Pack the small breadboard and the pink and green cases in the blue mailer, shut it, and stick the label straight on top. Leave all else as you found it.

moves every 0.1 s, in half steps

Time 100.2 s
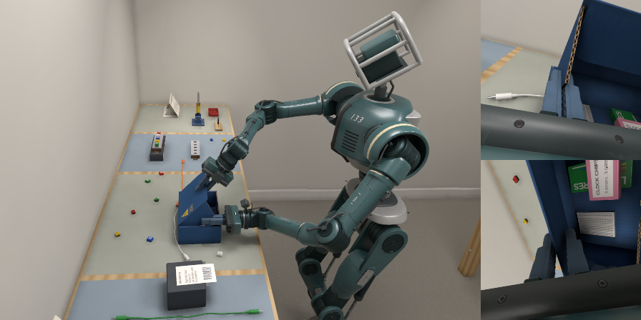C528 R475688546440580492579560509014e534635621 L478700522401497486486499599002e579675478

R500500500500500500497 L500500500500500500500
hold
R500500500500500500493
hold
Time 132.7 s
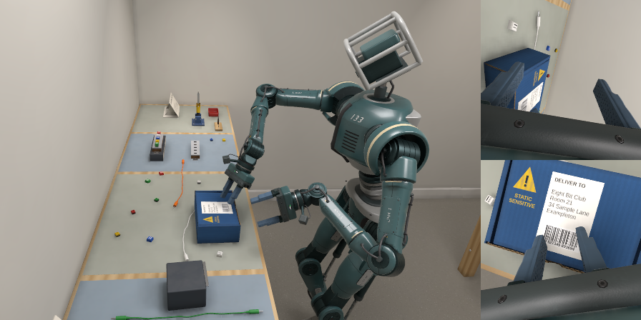C528 R500697552458585469441500581043e535623637 L522685514406531486469405496090e614681459

R492432553496512503540
R487444570498516504540
R484448580498516504533
R485448578498516504500
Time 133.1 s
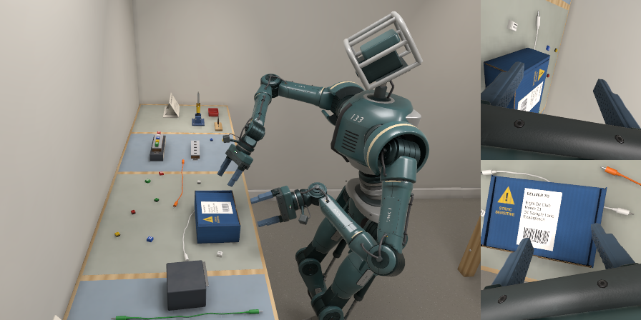C528 R498686565453584472449500586074e539616651 L522684514406531486469405496090e614680459

R487452575498516504500e532470558
R489456567498514504500
R492470548498510504500
R494482528499506502500
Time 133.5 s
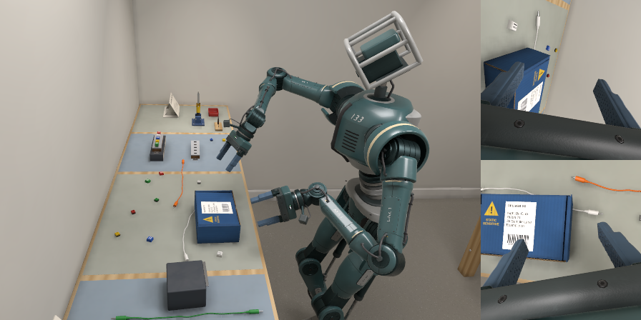C528 R495676580448582476458500591089e546611662 L522684514406531486469405496090e614680459

R495490513
hold
hold
hold
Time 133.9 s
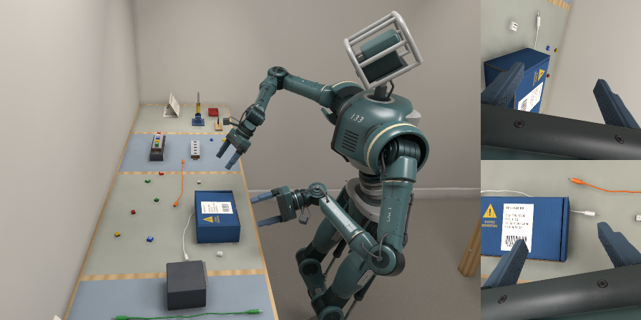C528 R494675581448582476459500591089e547610663 L522685514406531486469405496090e614680459

hold
hold
hold
hold
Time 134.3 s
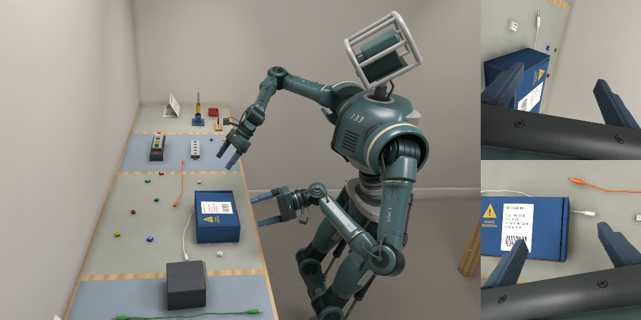C528 R494675581448582476459500591089e547610663 L522685514406531486469405496090e614680459

done
